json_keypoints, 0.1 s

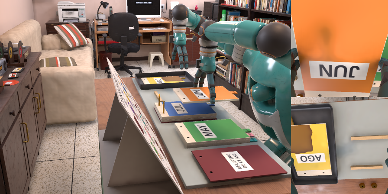R 394 -311 140, -1 0 -100, 10 100 -1, 126, tips 0 -91 135, 12 90 136, -12 91 136. L 413 12 103, 0 0 -100, 11 99 0, 126, tips 0 81 142, 12 -81 142, -12 -81 142. Base. Camera 932 1011 488, -26 -90 -34, -96 27 0
{"right": {"points": [394.7, -310.7, 260.1, 386.7, -384.0, 140.6, 400.9, -238.6, 139.7], "thumb": [0.0, -91.4, 134.7], "index": [11.5, 90.0, 136.4], "middle": [-11.5, 90.8, 135.5]}, "left": {"points": [413.2, 12.9, 222.8, 421.4, 84.9, 102.4, 405.5, -60.3, 103.1], "thumb": [0.0, 81.5, 141.6], "index": [11.5, -80.6, 142.1], "middle": [-11.5, -80.6, 142.0]}, "base": [0.0, 0.0, 0.000]}

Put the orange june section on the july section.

{"right": {"points": [394.6, -310.7, 260.2, 386.7, -383.9, 140.5, 400.9, -238.5, 139.8], "thumb": [0.0, -91.1, 134.6], "index": [11.5, 90.4, 136.2], "middle": [-11.5, 90.6, 135.7]}, "left": {"points": [416.8, -12.7, 222.8, 425.0, 58.7, 102.1, 409.1, -86.5, 103.5], "thumb": [0.0, 76.4, 143.7], "index": [11.5, -76.1, 144.1], "middle": [-11.5, -76.2, 143.9]}}
